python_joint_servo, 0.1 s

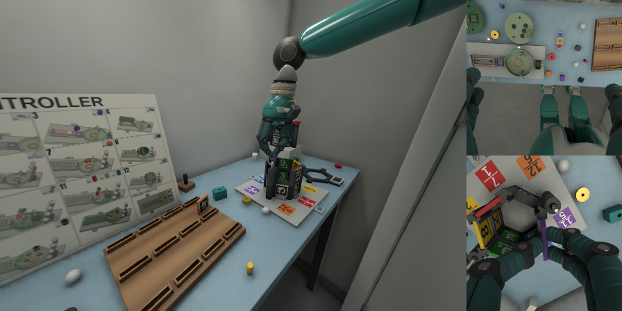R joints 81 96 -84 107 100 -67 -33, 411 -425 140, 4 5 -100, 50 86 7, 0, tips 0 -7 144, 12 8 146, -12 8 146. L joints 121 64 -89 107 -64 86 -24, 415 143 323, 0 0 -100, 0 -100 0, 126, tips 0 75 145, 12 -74 147, -12 -74 147. Torso joints 476. Base. Head -42 21. Camera 177 -62 288, 69 -63 -36, -67 -74 0
right.servo_j([1.410, 1.682, -1.471, 1.861, 1.745, -1.172, -0.584])
right.gripper.move(0.000)
right.move_thumb(0.000, -0.007, 0.144)
right.move_index(0.012, 0.008, 0.146)
right.move_middle(-0.012, 0.008, 0.146)
left.servo_j([2.117, 1.123, -1.550, 1.874, -1.110, 1.504, -0.423])
left.gripper.move(0.126)
left.move_thumb(0.000, 0.075, 0.145)
left.move_index(0.012, -0.074, 0.147)
left.move_middle(-0.012, -0.074, 0.147)
torso.move(0.476)
base.move(0.000, 0.000, 0.000)
head.move(-0.734, 0.366)

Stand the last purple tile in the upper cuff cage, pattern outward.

right.servo_j([1.399, 1.675, -1.474, 1.859, 1.737, -1.159, -0.582])
right.move_thumb(0.000, 0.022, 0.125)
right.move_index(0.012, -0.017, 0.132)
right.move_middle(-0.012, -0.016, 0.132)
left.servo_j([2.115, 1.123, -1.551, 1.873, -1.110, 1.504, -0.423])
